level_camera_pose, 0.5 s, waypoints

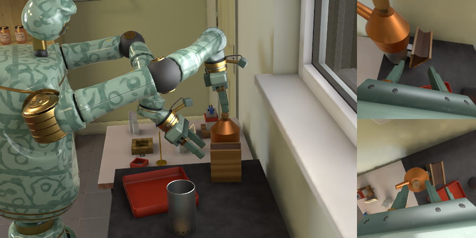R 113 651 1585, 18 98 -2, -6 -1 -100, 43. L 30 764 1512, 70 71 -5, -8 1 -100, 61. Base. Camera 885, -2 40 92, 100 5 0
R528663646518598498494499400043 L508691628570571495492501400061 B500500500

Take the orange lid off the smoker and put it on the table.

R528671646 L517701627570571495492501400061
